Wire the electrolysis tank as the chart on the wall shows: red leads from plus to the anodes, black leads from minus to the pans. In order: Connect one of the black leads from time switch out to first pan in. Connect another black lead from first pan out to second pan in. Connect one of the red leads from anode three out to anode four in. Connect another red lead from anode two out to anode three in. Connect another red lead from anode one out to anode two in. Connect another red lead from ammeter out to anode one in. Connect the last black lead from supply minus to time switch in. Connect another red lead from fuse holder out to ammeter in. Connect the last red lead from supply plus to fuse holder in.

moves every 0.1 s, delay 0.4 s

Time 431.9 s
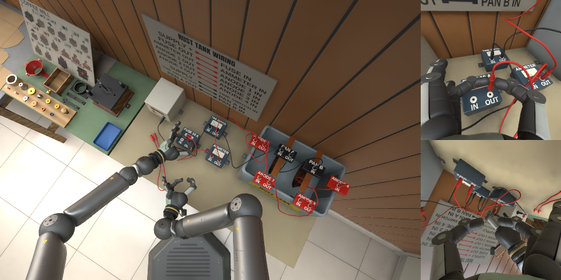C574 R472772285528545585413549503022t500479629i523603629m500519631r477603629e526697251 L473775330572534560564499423005t500514628i523418643m500491632r477422645e378714234

Li500501500
L500499499
hold
hold
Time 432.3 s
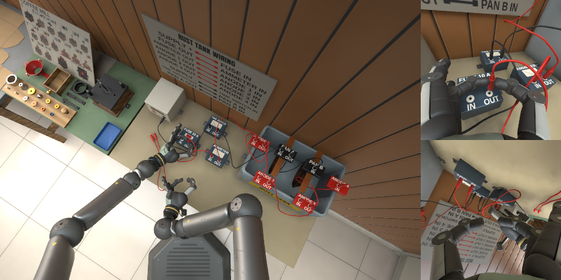C574 R472772285528545585413549503022t500479629i523603629m500519631r477603629e526697250 L473779329574526562564499423005t500514628i523423645m500491632r477422645e382718232

L500501500
L501503500
L501505500
L500506499
L500505499
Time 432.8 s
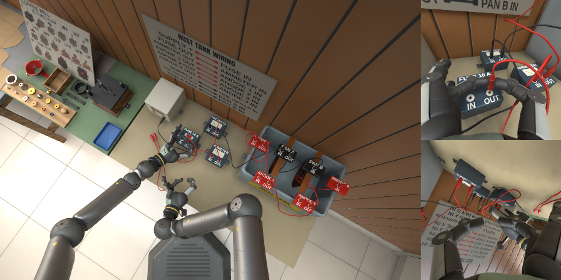C574 R472772285528545585413549503022t500479629i523603629m500519631r477603629e526697251 L473779329574526562564499423005t500514628i523423645m500491632r477422645e382718232

Lt500488492m500519487
Lt500486491m500522485
Lt500485489m500524482
L499503498500500500500t500482487m500528478
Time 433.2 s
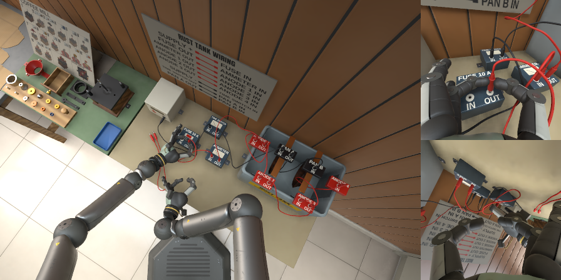C574 R472772285528545585413549503022t500479629i523603629m500519631r477603629e526697250 L473781330574526562564499423005t500514628i523423645m500491632r477422645e385719232

L498506497503500498500t500481486m500530475
L498509497504500496500
L497511496
L498512496
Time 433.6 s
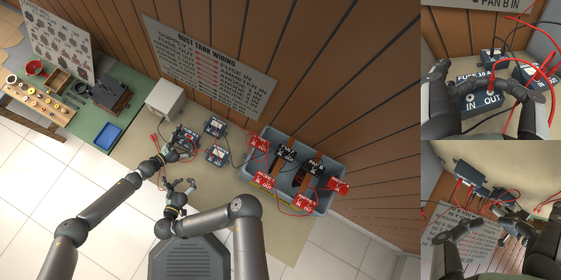C574 R472772285528545585413549503022t500479629i523603629m500519631r477603629e526698250 L473781330574525562564499423005t500514628i523423645m500491632r477422645e385719231

L497514496500500501500
L497515496
Lt500481487m500530473
L498509496
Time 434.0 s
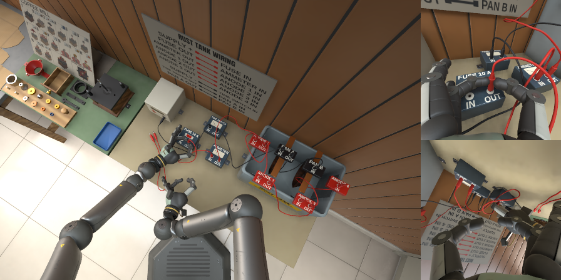C574 R472772285528545585413549503022t500479629i523603629m500519631r477603629e526698250 L473782329576519563564499423005t500513628i523423645m500491632r477422645e388721230

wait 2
L499504498499500500500t500486491m500523482
L500500500500500500500t500496498m500508496
L500499500t500501500m500500501
L500499500m500499500
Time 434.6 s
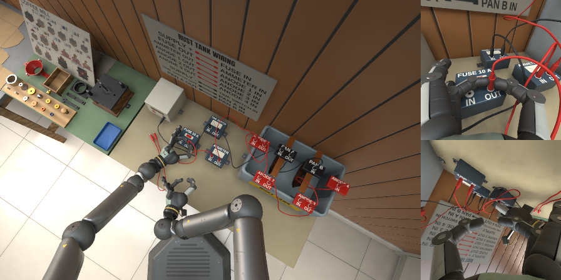C574 R472772285528545585413549503022t500479629i523603629m500519631r477603629e526698250 L473784329576519563564500423005t500513629i523423645m500491632r477422645e389722230

Lt500501499
Lm500498500
Lt500503500i500498499m500496500r500498499
L501499500500500501500t500507500i500490495m500490499r500490495
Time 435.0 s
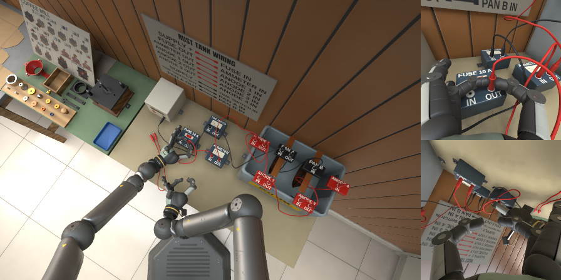C574 R472772285528545585413549503022t500479629i523603629m500519631r477603629e526698250 L472784329576519563564500423007t500515629i523423645m500491632r477422645e389722229

L502498500496500505500t500510500i500486492m500490498r500483491
L503497500493500509500t500507500i500482490m500493498
L502497500492500511500t500502500i500485490m500498499r500487491e488482515
L502499499492500510500t500498500i500489492r500491492
L501499500495500506500i500495495r500493494
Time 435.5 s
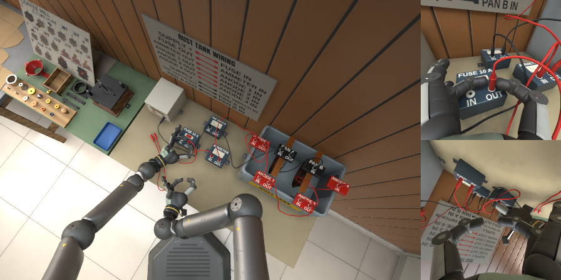C574 R472772285528545585413549503022t500479629i523603629m500519631r477603629e526697250 L473784330575522562564500423019t500520629i523415641m500483631r477414641e388721230

Li500495495r500495496
Li500497498r500497498
L500498499t500498500i500495496m500502500
Lt500496500m500505500
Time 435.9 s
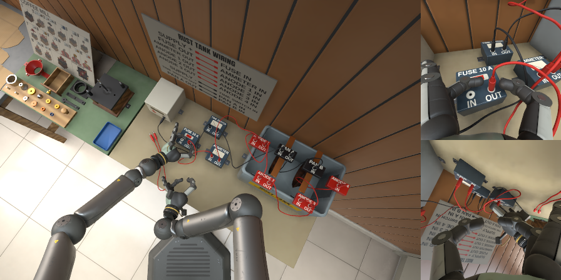C574 R472772285528545585413549503022t500479629i523603629m500519631r477603629e526697251 L474784330571538559564500423023t500522628i523403634m500481630r477401632e384715235

hold
Lt500496500m500505500
Lt500497500m500505500
Lt500497500m500505500
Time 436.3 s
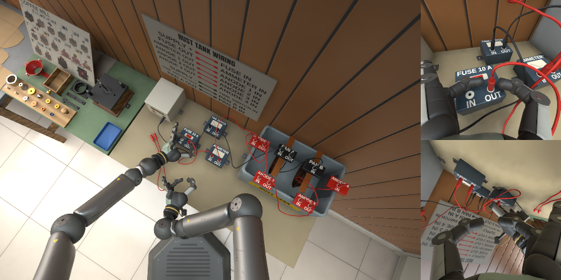C574 R472772285528545585413549503022t500479629i523603629m500519631r477603629e526697251 L474784330571538559564500423020t500520629i523399631m500482630r477397629e384715235

Lt500497500m500505500
Lt500501500m500505500
Lt500496498m500507496
Lt500489493i500502502m500517488r500503503
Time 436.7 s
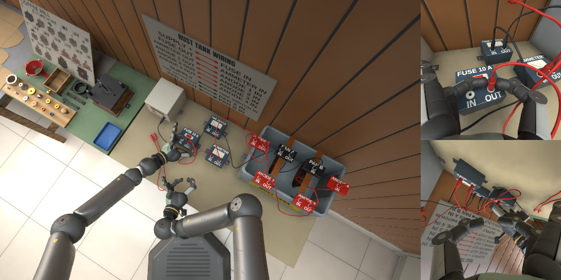C574 R472772285528545585413549503022t500479629i523603629m500519631r477603629e526697251 L474784330571538559564500423011t500516629i523399630m500488630r477398629e384715235

Lt500482488i500505504m500525479r500506505
Lt500482488i500508506m500526478r500507506
Lt500482489i500507506m500527479r500506505
Li500506505r500506505
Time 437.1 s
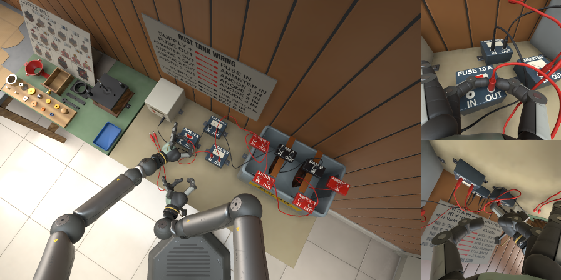C574 R472772285528545585413549503022t500479629i523603629m500519631r477603629e526697251 L474784330571538559564500423007t500515628i523399630m500491630r477398630e384715235

Li500507504r500507505
hold
hold
L500498499500500501500i500498499r500503502
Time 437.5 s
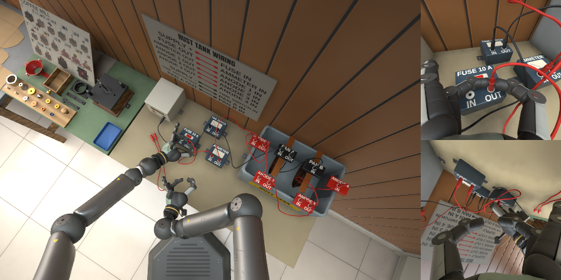C574 R472772285528545585413549503022t500479629i523603629m500519631r477603629e526697251 L474784330571538559564500423005t500514628i523406637m500491629r477405636e384715235

L499498498499500501500r500504502
L499500498
L498503497
L498507496m500527478r500504502
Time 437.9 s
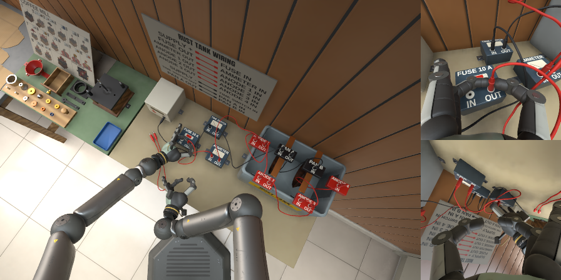C574 R472772285528545585413549503022t500479629i523603629m500519631r477603629e526697251 L474784330571539559564500423005t500513628i523416643m500491630r477410640e383715235

L497510496r500505503
R500500500
L497510496
hold
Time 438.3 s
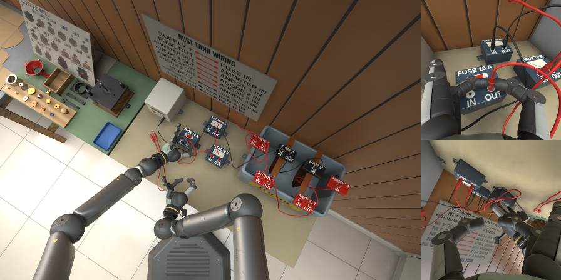C574 R472772285528545585413549503022t500479629i523603629m500519631r477603629e526697251 L474784330571539559564500423005t500513628i523411640m500491630r477415642e384715235

hold
L499504498
L500500499t500487492m500522484
L501499499t500495498m500509496
Lt500501500m500501500
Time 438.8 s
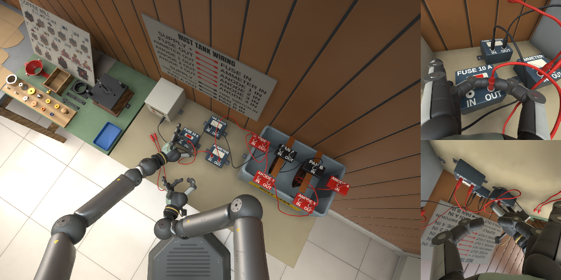C574 R472772285528545585413549503022t500479629i523603629m500519631r477603629e526698250 L474784330571538559564500423005t500513628i523411640m500491630r477419644e384715235

Lm500500501
Lt500501499m500500499
Lm500500499
Lt500502499m500498499
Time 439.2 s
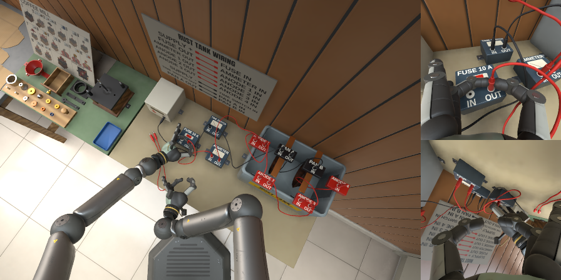C574 R472772285528545585413549503022t500479629i523603629m500519631r477603629e526698250 L474784330571539559564499423006t500514628i523411640m500491630r477419644e383715235

Lt500507500i500495497m500492500r500493496
L500499499t500508500i500494496m500490499r500488493
Lt500506501i500489491m500492500r500488492
Lt500501501i500491493m500497500r500490493
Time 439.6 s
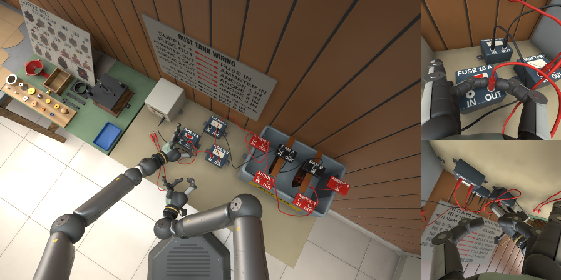C574 R472772285528545585413549503022t500479629i523603629m500519631r477603629e526698250 L474784330571539559564499423009t500516628i523411640m500489630r477419644e383715235

Li500492493r500494496
Li500495495r500493495
hold
Lt500499500r500495496
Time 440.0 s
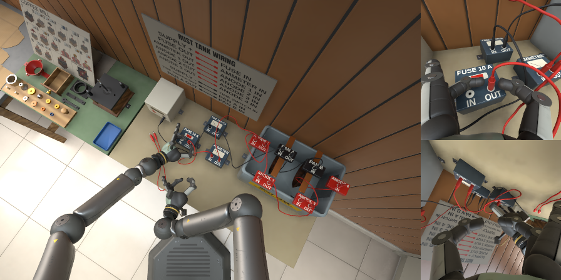C574 R472772285528545585413549503022t500479629i523603629m500519631r477603629e526698250 L474784330571539559564499423025t500523628i523405635m500480630r477408638e383715235

Li500498498r500496497
hold
R502499498 L500499498i500498498r500496496
R508498495499501503500 L496498495
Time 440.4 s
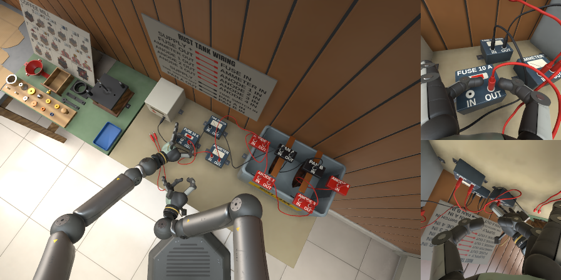C574 R472772285528545585413549503022t500479629i523603629m500519631r477603629e526698250 L474784330571539559564499423023t500521629i523402633m500481630r477403634e383715235

R515496491497504507500e523499499 L491496492i500497498r500496496
R524494486496506510500e537499496 L486491488
R532493483495508512500e547498492 L485486485501500500500i500496496r500496496
R535492482495509514500e549497488 L484480485503500503500i500495496
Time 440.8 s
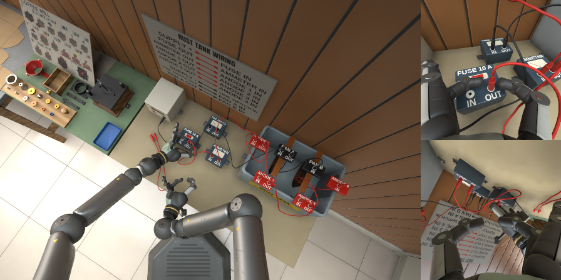C574 R473772285528545585413548503022t500479629i523603629m500519631r477603629e527697251 L474784330571539559564499423023t500521629i523404634m500481630r477401632e382715235

R535492481495510514500 L486474487506501506500
R535492482495510513500 L490474490509502508500e477485499
R534492483494511513500 L493479492511502510500e484487501
R535492482494511512500 L494479494512501512500e487488501
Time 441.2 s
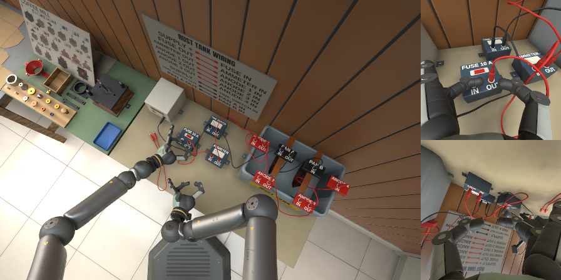C574 R484770279528555579407534509022t500479629i523603629m500519631r477603629e545695248 L467780325570539559564501423023t500521629i523401632m500481630r477401632e371713231

R535493481495511512500 L496479495512501512500e489489502
R535492482495512511500 L497478496511501512500r500496496
R534492483495512510500 L497479496511501513500
R527494486496510508500 L498477497511502513500
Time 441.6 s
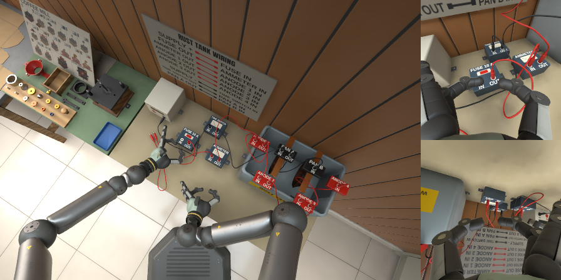C574 R499767271527567569404516522022t500479629i523603629m500519631r477603629e564693240 L463770321566540564561520424023t500521629i523397629m500481630r477401633e362707231

R518496490497507506500 L499479498510502512500
R509497494 L499483499508501510500r500496496
R503499498 L500487499506500507500
L500492499503500504500
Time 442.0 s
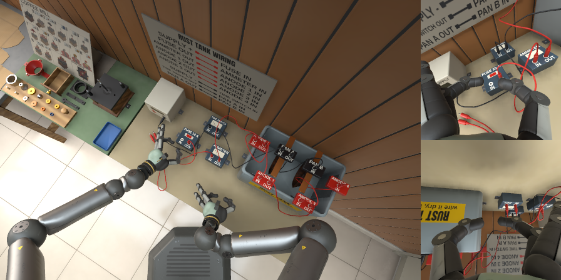C574 R514764264526577559407503537022t500479629i523603629m500519631r477603629e581694227 L462761319559541570554544428023t500521629i523397629m500481630r477401633e358702232

hold
L500499499r500496496
hold
hold
